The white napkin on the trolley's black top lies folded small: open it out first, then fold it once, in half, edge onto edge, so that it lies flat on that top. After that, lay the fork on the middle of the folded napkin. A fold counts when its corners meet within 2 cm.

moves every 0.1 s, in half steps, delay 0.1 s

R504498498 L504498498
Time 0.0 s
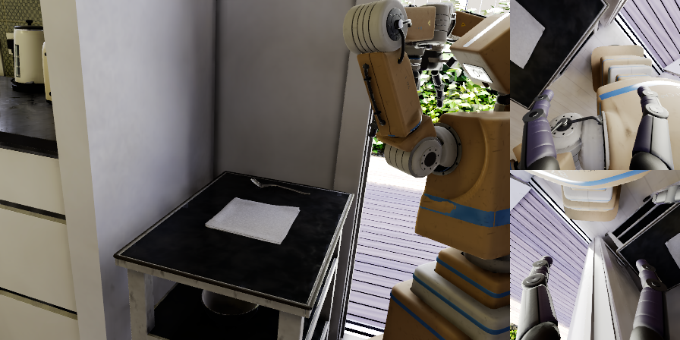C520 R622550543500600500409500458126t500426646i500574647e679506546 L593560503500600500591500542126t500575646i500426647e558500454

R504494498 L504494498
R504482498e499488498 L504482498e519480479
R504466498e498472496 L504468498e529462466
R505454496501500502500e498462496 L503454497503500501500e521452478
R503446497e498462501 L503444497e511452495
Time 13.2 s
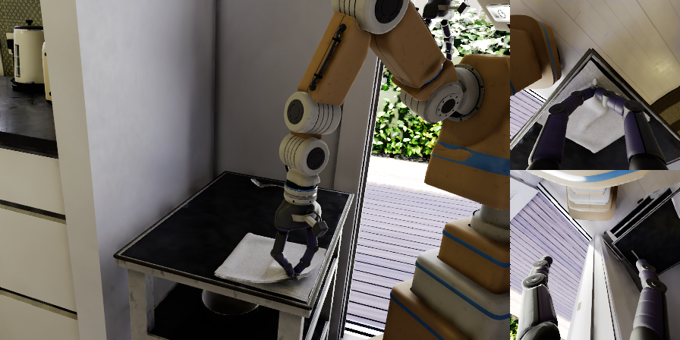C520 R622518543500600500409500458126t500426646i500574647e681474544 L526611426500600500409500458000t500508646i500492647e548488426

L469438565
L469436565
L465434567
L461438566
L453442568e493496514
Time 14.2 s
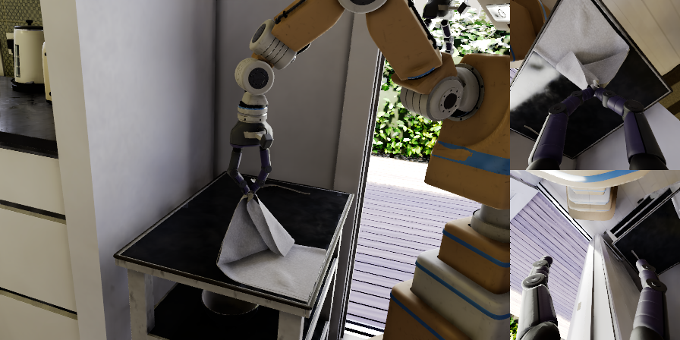C520 R622518543500600500409500458126t500426646i500574647e680474544 L501584459500600500409500458000t500508646i500492647e546481441

L413510519499500518500
L413526509498500520500
L414538497498500520500
L418550487498500520500
L426556479498500520500
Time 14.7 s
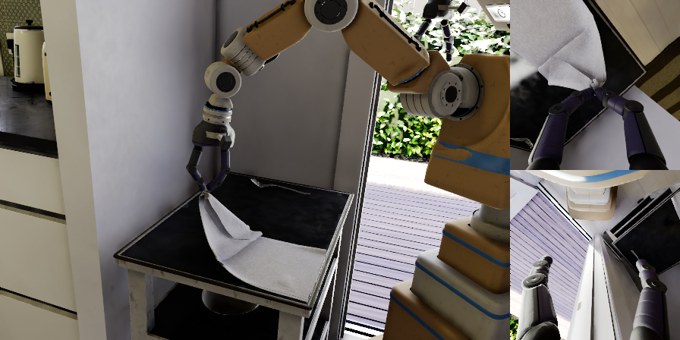C520 R622518543500600500409500458126t500426646i500574647e681474544 L477589465485599498411486458000t500508646i500492647e535490449

L433560474498500520500
L437562470498500520500
L439564469496500521500
L442562470498500520500
L449554472497500519500
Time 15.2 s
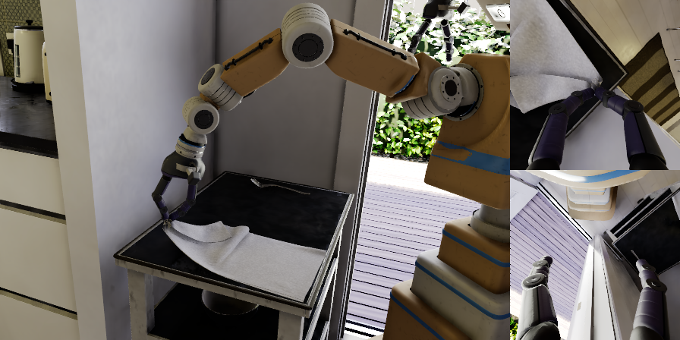C520 R622518543500600500409500458126t500426646i500574647e681474544 L458605459470595496414471458000t500508646i500492646e526507451

L459544474498500516500
L476524484
hold
L502496499500502504500
hold
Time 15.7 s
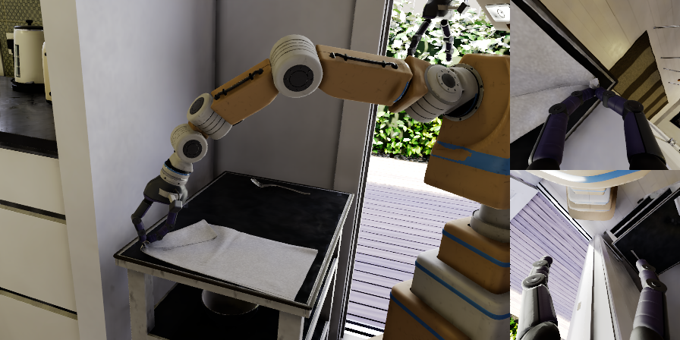C520 R622518543500600500409500458126t500426646i500574647e681474544 L448615454461592495417462458000t500508646i500492646e523519451

L506496498
hold
hold
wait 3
L506492498
hold
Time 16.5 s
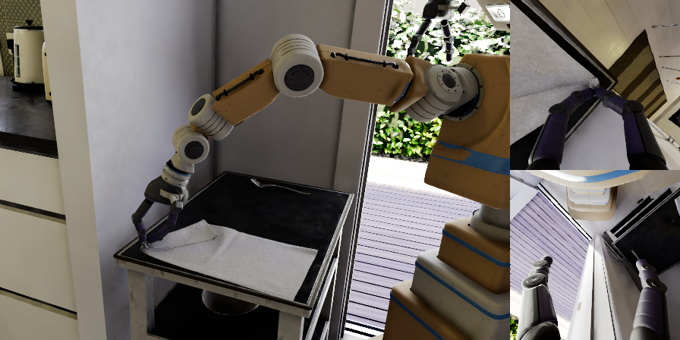C520 R622518543500600500409500458126t500426646i500574647e681474544 L448615454460591495418461459000t500508646i500492646e523518450

L506494500
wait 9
Lt500491496i500513494
Lt500496497i500507496
Lt500505499i500497499
Lt500510500i500491500
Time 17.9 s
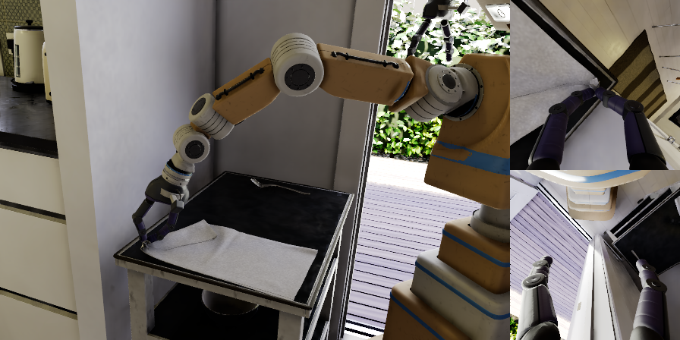C520 R622518543500600500409500458126t500426646i500574647e681474544 L448615454460591495418461459000t500508646i500492646e523518450

Lt500511501i500489501
Lt500507501
Li500496500
Li500499500
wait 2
L516478506504488494500
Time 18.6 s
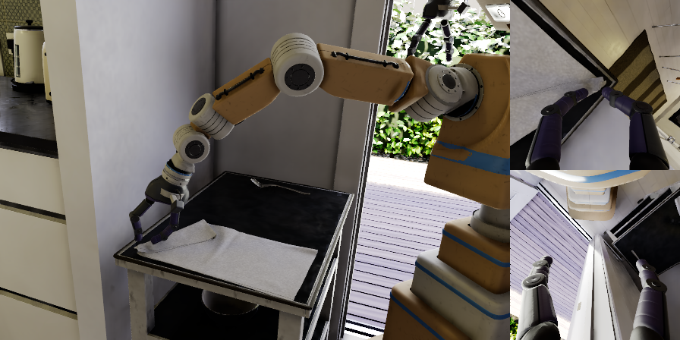C520 R622518543500600500409500458126t500426646i500574647e681474544 L448615454460591495418461459020t500519646i500482646e523518450

L529462516506474489500
L538460523509470485500
L543470525509470485500
L546480526508470484500
L547486528508470484500
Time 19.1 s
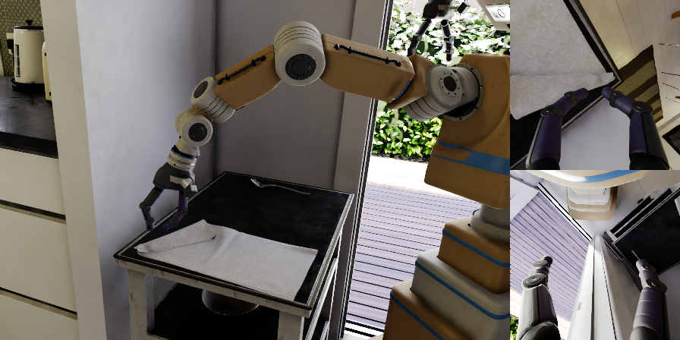C520 R622518543500600500409500458126t500426646i500574647e681474544 L455609458469595493425471441020t500519646i500482646e524513452

L548494527509470485500
L548498527509470485500
L548500527508470484500
L546502526507470486500
L546506526509470485500
